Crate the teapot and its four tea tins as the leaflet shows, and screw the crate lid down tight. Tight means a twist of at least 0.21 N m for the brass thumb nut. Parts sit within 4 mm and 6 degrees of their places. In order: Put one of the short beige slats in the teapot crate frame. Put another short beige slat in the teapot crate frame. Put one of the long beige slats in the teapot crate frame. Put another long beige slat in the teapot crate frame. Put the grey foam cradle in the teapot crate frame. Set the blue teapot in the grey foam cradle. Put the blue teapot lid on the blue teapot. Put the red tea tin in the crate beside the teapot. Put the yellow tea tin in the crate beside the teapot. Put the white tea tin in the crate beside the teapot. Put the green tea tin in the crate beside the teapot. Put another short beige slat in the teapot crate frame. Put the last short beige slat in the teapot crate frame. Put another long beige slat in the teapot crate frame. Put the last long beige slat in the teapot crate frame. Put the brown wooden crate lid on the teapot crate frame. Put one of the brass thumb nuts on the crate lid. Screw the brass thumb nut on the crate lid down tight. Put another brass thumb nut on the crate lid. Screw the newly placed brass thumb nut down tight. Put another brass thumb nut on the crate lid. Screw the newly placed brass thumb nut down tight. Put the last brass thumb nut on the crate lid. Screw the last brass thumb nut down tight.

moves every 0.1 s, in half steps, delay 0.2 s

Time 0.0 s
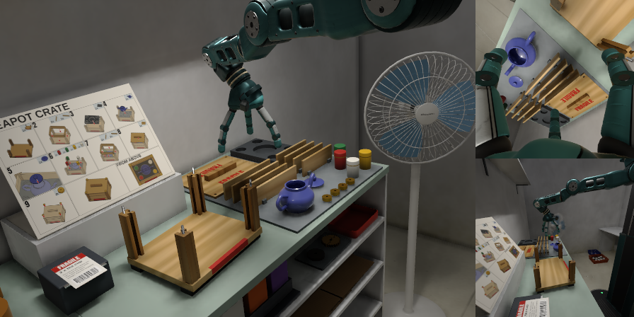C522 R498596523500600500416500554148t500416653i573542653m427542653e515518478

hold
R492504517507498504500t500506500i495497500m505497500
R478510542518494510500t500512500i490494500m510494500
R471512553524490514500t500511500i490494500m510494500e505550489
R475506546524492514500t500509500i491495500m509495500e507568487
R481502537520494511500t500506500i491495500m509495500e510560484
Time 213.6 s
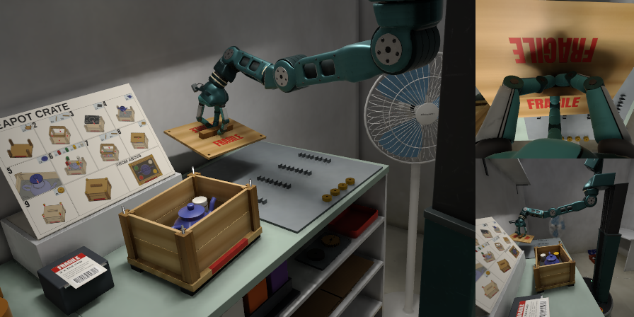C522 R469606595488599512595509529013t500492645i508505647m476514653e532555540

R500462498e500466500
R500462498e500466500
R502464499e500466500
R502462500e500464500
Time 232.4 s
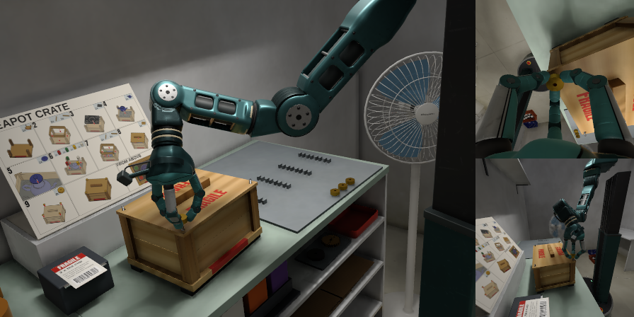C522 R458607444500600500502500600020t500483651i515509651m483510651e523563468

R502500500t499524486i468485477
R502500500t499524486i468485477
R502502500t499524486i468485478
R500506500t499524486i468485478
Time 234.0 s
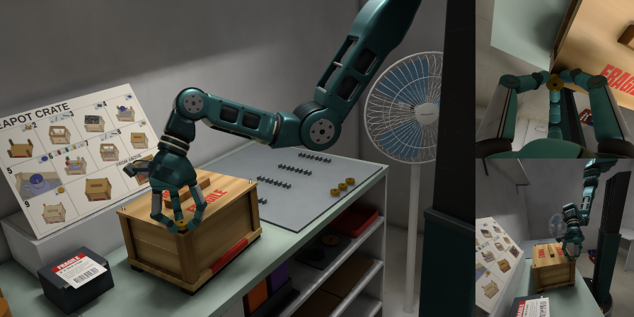C522 R459609444500600500579500562020t500483651i515509651m483510651e534572466

Rt499523486i468486478
Rt499523486i469486478m533480473
R498498501501500502500t499523486i469486478m533480473
Rt499523486i469486478m533480473
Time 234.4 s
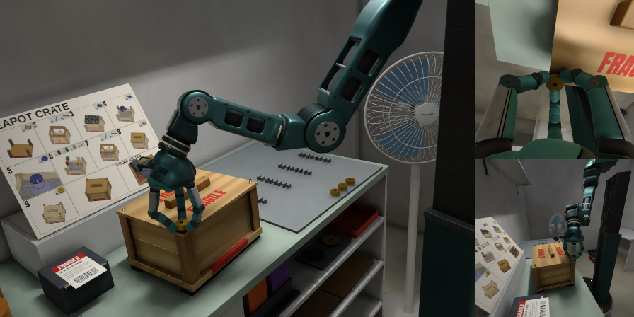C522 R459609444500600500585500552020t500483651i515509651m483510651e535572465

Rt499523487i469486478m533480473
Rt500512494i483493491m519489489
Rt500500499i499500500m501500500
Rt500499500i501500500m499500500
Rt500499500i501501500m499500500
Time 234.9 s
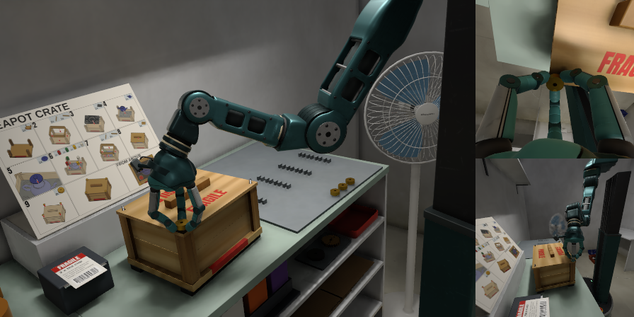C522 R459609444499600500586501552022t500482651i516509651m482511651e535573465

Rt500498500i501501500m500500499
Rt500497500i502501500m500500499
Rt500492501i507504501m495503500
Rt500492501i507504500m494504500
Rt500493501i506504500m494504500
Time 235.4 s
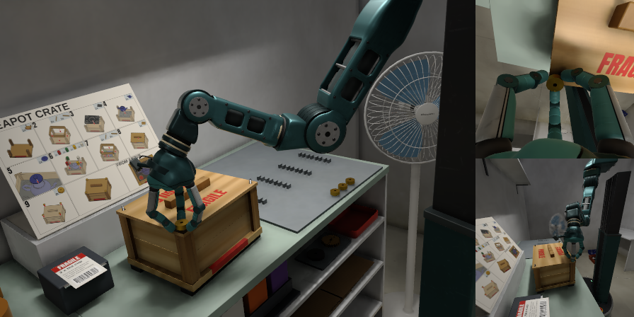C522 R458609444499600500585501552028t500478651i518511652m479512652e535573465

Rm498501501
R509500504i502501501
R524498510
R528498511
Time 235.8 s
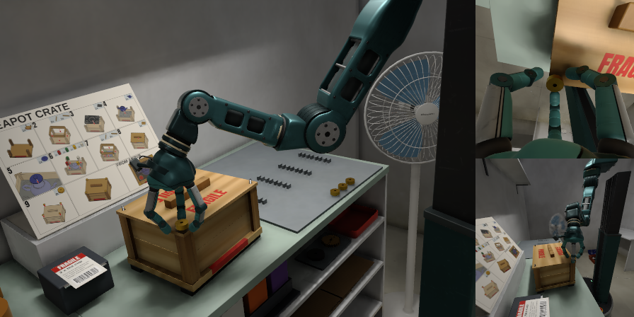C522 R458609444499600500585501552043t500470652i525514652m473516652e536573465

R517498506
R507500504500500498500
R504502501
Rt500505499
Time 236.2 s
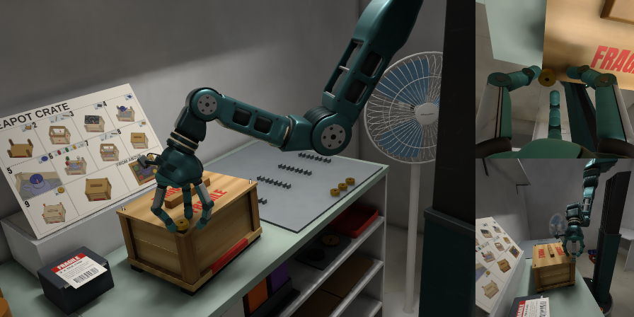C522 R462608446498600500585501552046t500466653i526515653m474515653e539575466

R503500507t500506499
R498500518t500506499
R500502527t500507499
R509502533t500508498
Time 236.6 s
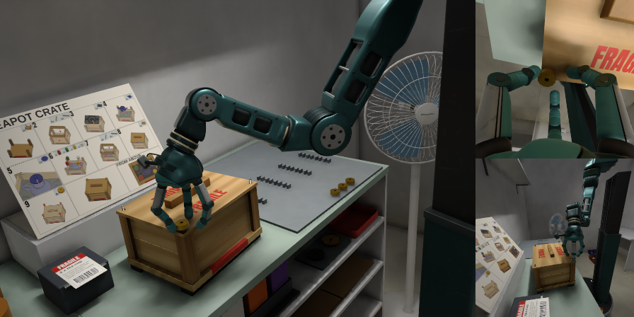C522 R462608446499600500585501552046t500466653i526515653m474515653e538575466

R522502530t500508498
R532500522
R539500507t500507498
R540500489
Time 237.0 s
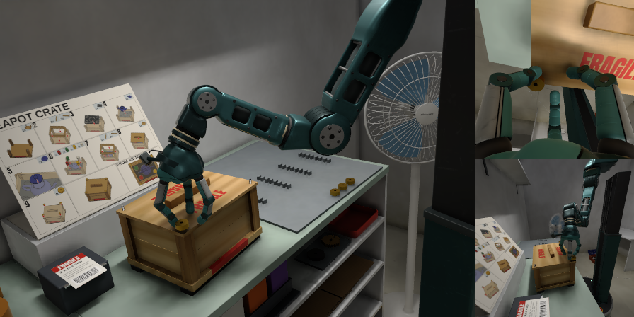C522 R464609453499600500586501552043t500471652i526515653m474515653e541576469

R529500474t500498501
R514500464t500495501
R500502463
R485502468t500495501
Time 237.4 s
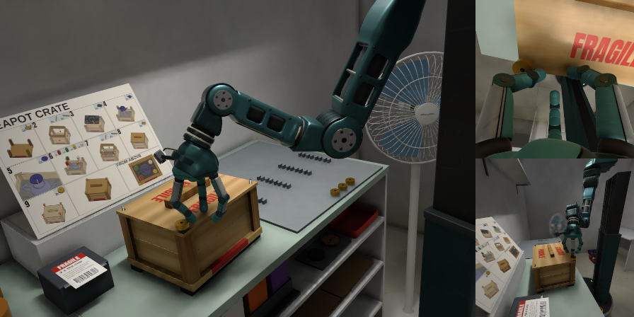C522 R471608449499600500585501552041t500474652i526515653m474515653e545578468

R472500479t500495501
R463500489
R463500502t500493502
R467500517t500493502
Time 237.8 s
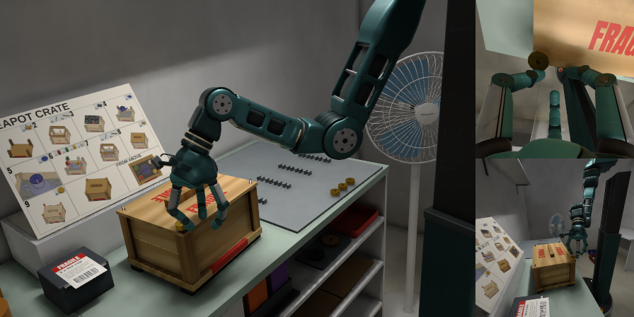C522 R467609443500600500585500552042t500473651i526515653m474515653e542576465

R475500529
R482500535
R494498536t500502500
R507498530t500504499
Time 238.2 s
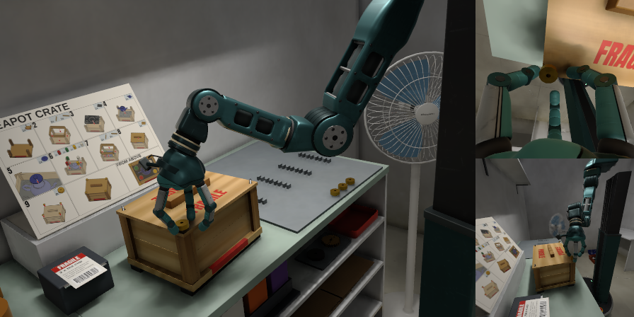C522 R462609447500600500585500552047t500464654i526515653m474515653e538575466

R521500525t500505499
R529502517t500505499
R536502506t500506499
R539500491t500506498
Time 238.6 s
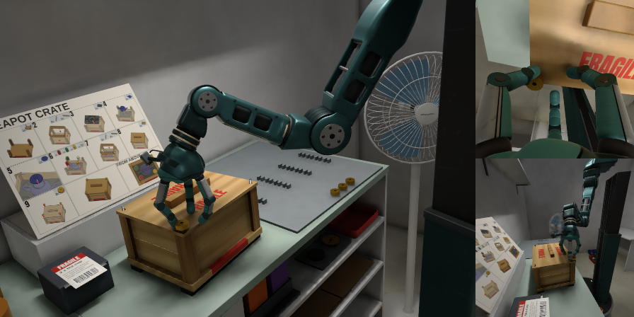C522 R464609452499600500585501552047t500465654i526515653m474515653e541576469

R535500473t500505499
R522500460
R502502457t500499500
R483500465t500498500
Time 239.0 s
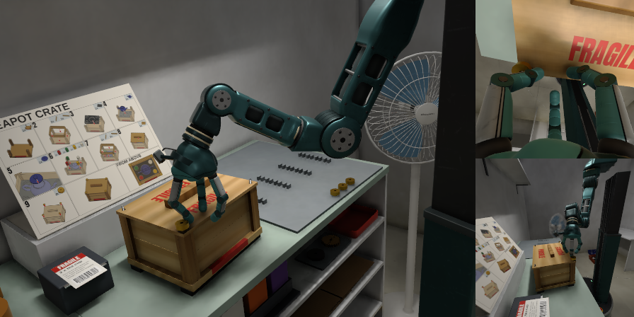C522 R471609450499600500586501552042t500472652i526515653m474515653e546579468

R471500477t500497501
R465500490t500495502
R466500504t500494502
R469500517t500494502
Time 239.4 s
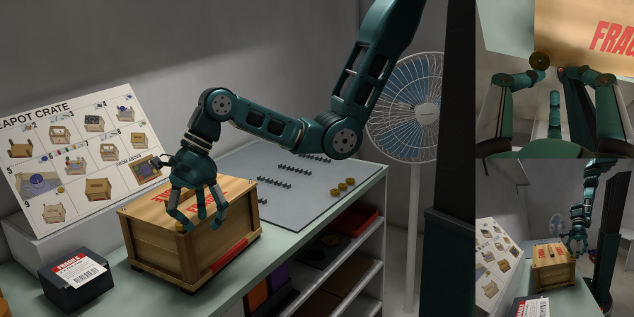C522 R468609443500600500585500552041t500474651i526515653m474515653e542576465

R475500529t500496501
R482500535
R493500537t500502499
R508500535
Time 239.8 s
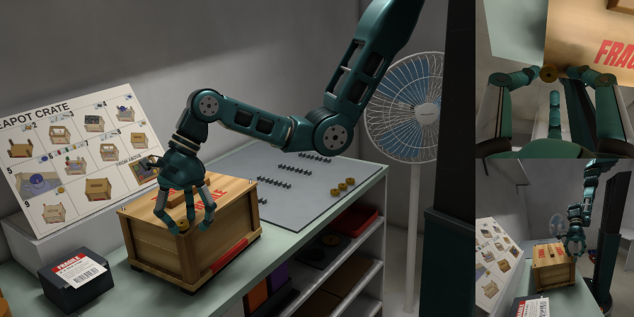C522 R462609447499600500585500552047t500465654i526515653m474515653e538575466

R520500527t500504499
R531500517t500505499
R536500506t500506498
R539500491t500507498
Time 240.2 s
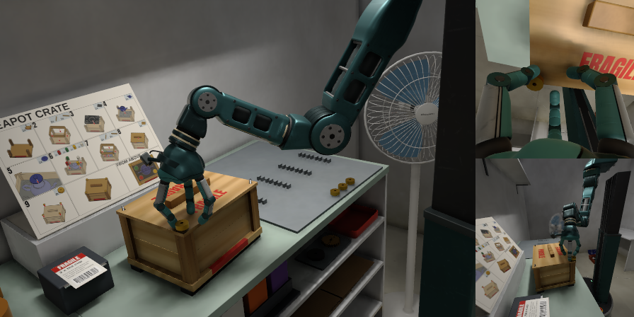C522 R464609452499600500585501552047t500465654i526515653m474515653e541576469

R533500473t500505498
R522500460
R504502458
R483502465t500497502
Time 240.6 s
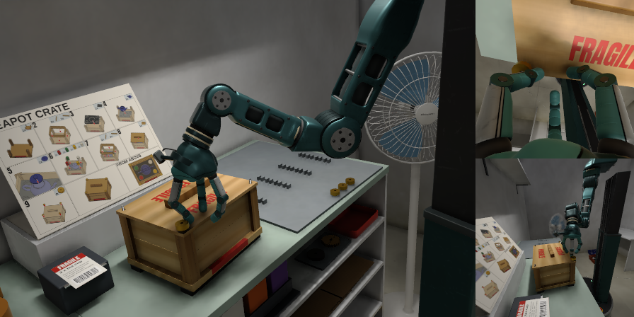C522 R470609450499600500586501552042t500473651i526515653m474515653e545578468

R470500479
R465498492t500495502
R466500504t500494502
R469500517t500494502
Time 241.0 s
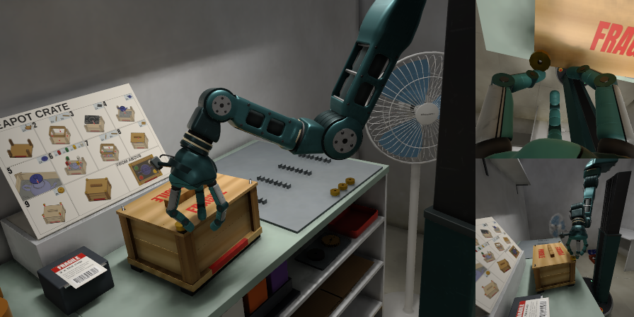C522 R468609443500600500585500552041t500474652i526515653m474515653e542576465

R476500523t500495501
Rt500499500
R497500512t500501499
Rt500503499
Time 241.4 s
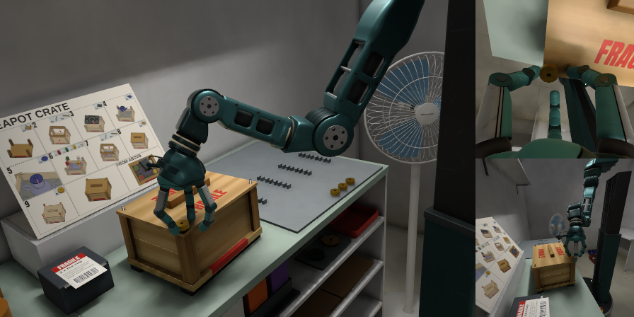C522 R462609445500600500585500553047t500466654i526515653m474515653e539575466

Rt500504499
R501500506t500506499
R496500518
R498500528t500507498
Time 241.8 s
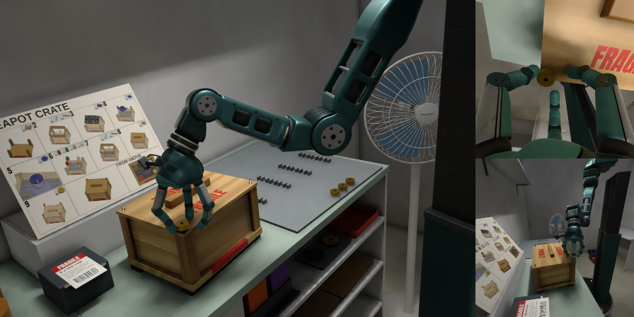C522 R462609446499600500585500552047t500465654i526515653m474515653e539575466

R507500532t500507498
R522500530t500508498
R532498520
R538500505t500507498
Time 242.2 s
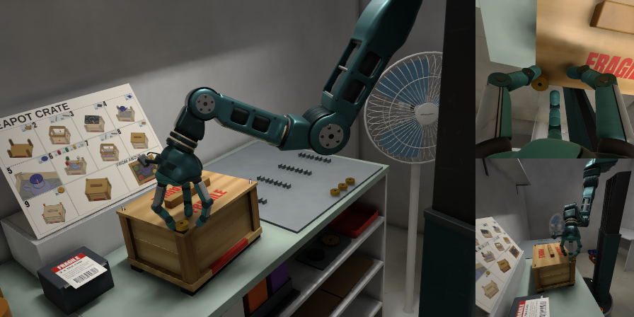C522 R462609451499600500585500552045t500467653i526515653m474515653e540576468

R540500489
R531500474
R516500465t500497501
R500502465t500496502
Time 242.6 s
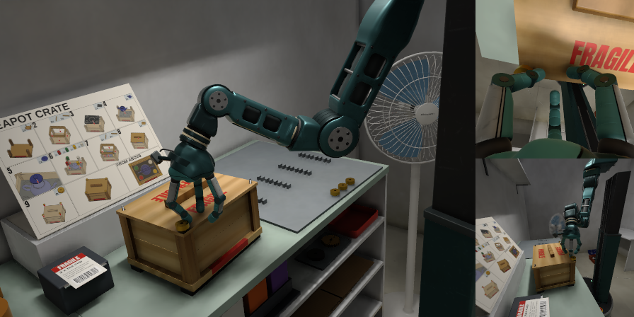C522 R469609451499600500585501552041t500475651i526515653m474515653e545578468

R484500470t500495502
R472500477t500495501
R464500488t500493502
R462500504t500492502
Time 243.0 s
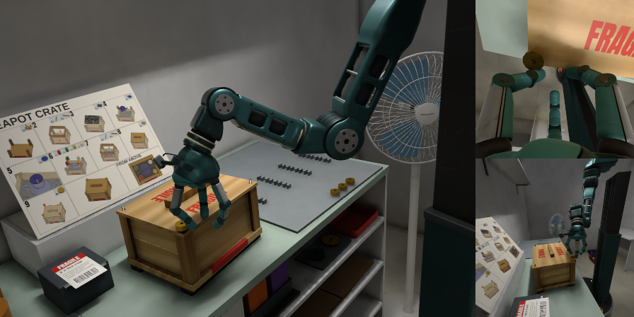C522 R469609444500600500585500552041t500475651i526515653m474515653e543577465

R467500517
R475500529t500496501
R484500533t500499500
R494498536t500502499
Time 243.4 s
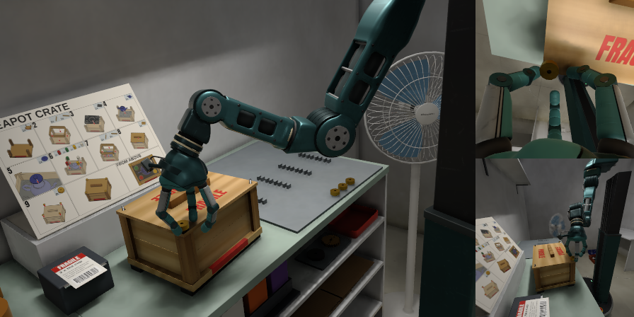C522 R463609444500600500585500553046t500466654i526515653m474515653e539575466

R507498532t500503499
R521500525t500504499
R531500517t500504499
R536500506t500506499
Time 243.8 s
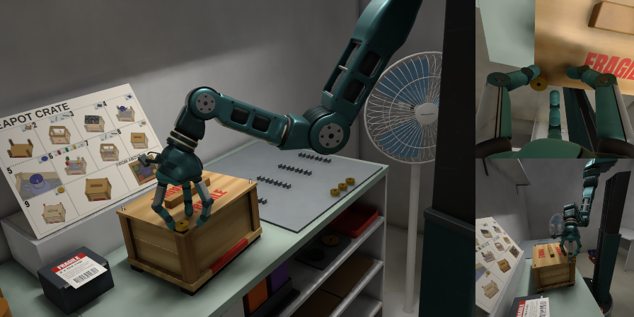C522 R462609451499600500585500552047t500465653i526515653m474515653e540576468

R539500491t500506498
R533500473t500505499
R520500459
R502502457
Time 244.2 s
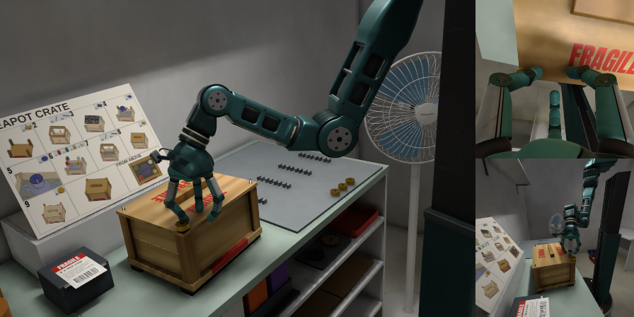C522 R470609451499600500586501552042t500472651i526515653m474515653e545578469

R483502465t500498501
R472500477t500497501
R465498490t500495501
R466500504t500493502
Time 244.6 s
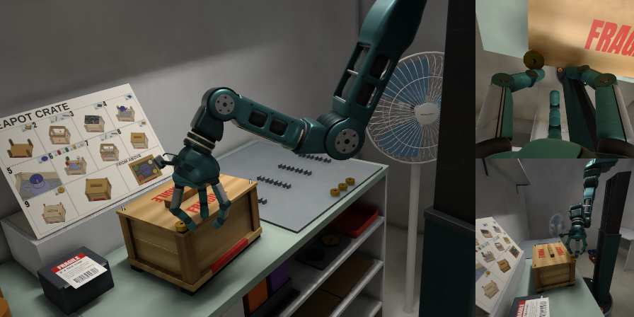C522 R469609444500600501585500552040t500475651i526515653m474515653e543577466

R469498517
R472500531t500495501
R480500534
R493500537t500502499
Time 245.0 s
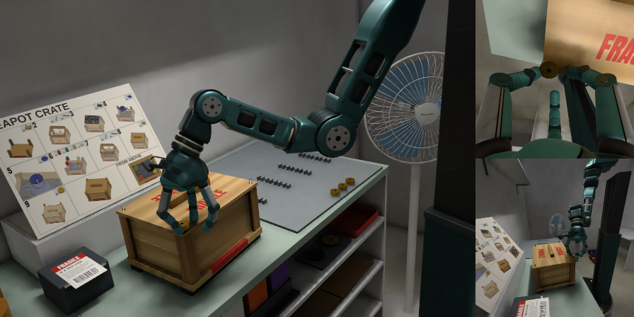C522 R463609444500600500585500553046t500467653i526515653m474515653e539575466

R508500535t500504499
R521500525t500504499
R531500515
R536500504t500504499
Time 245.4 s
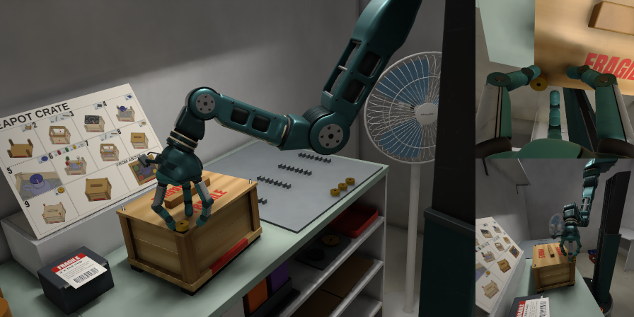C522 R462609452500600500585500552046t500466653i526515653m474515653e540576469

R537500490t500505499
R531500472t500504499
R520500459
R504500458
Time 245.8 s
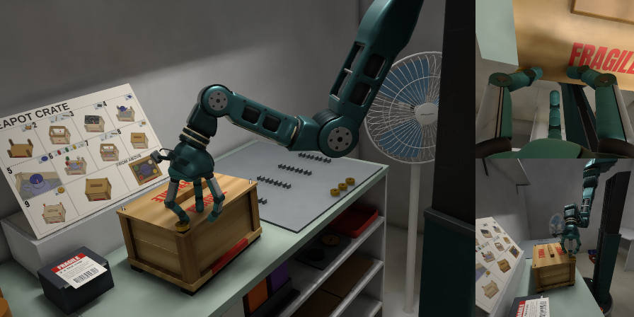C522 R469609452499600500586501552042t500472652i526515653m474515653e545578468

R483500465t500498501
R471500477t500496502
R465500490
R466500504t500494502
